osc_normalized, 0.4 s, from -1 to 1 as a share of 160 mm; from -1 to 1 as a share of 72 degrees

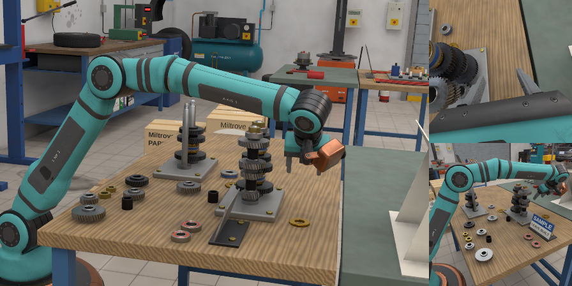R 906 -35 126, -5 60 -80, 100 8 0, 68. Base. Camera 983 -1557 536, -20 95 -23, 97 22 5

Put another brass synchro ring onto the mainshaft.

[-0.006, -0.469, -0.251, 0.074, -0.006, -0.078, -0.24, 0.000, 0.000, 0.000]
